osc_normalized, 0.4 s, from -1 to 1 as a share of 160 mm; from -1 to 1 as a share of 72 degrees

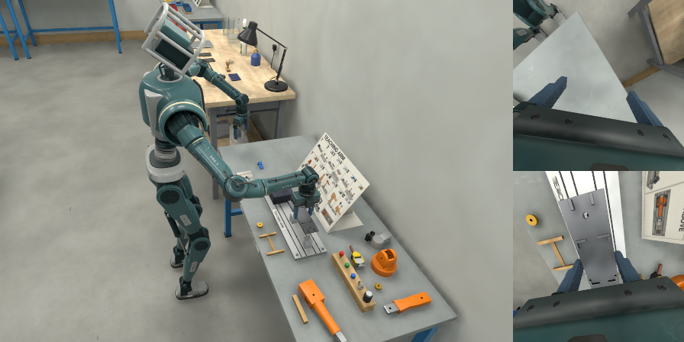R 499 -445 896, 1 -1 -100, 100 3 1, 58. L 414 288 864, 0 0 -100, 71 70 0, 110. Base. Camera -34 -1388 1956, 25 74 -62, 96 -28 5

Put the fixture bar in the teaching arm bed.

[0.011, -0.004, -0.014, 0.001, 0.002, -0.001, 0.13, 0.000, 0.000, 0.000, 0.000, 0.000, 0.000, -1.00, 0.000, 0.000, 0.000]
